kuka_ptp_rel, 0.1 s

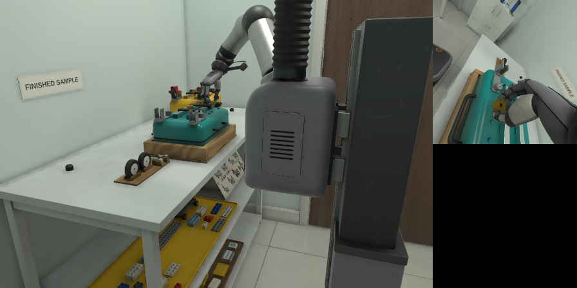R joints 154 32 -47 71 32 -86 -123, 387 -469 941, 0 -1 -100, 48 88 -1, 17, tips 12 24 105, 20 55 105, 5 53 105, -9 36 47. Torso joints 638. Base. Camera -30 613 1153, 33 -89 -31, -94 -34 -1

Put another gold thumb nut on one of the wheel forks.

PTP_REL {A1 -1.00, A2 -0.93, A3 2.58, A4 -0.34, A5 -1.95, A6 -2.02, A7 -2.84}
GRIP(2.5)
